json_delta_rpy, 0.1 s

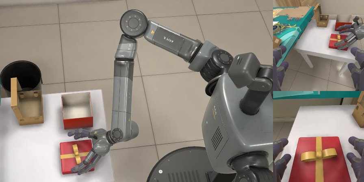R 623 -139 59, 81 0 -59, 0 -100 0, 147, tips 22 -83 176, 22 83 176, -22 83 176, -22 -83 176. L 682 147 260, 28 -76 -59, -96 -25 -13, 151, tips 22 88 176, 22 -88 176, -22 -88 176, -22 88 176. Camera 633 620 1725, -16 -52 -84, -98 16 9

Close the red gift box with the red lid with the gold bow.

{"right": {"position": {"x": 1.5, "y": 0.1, "z": -5.1}, "grip": 0.82}}
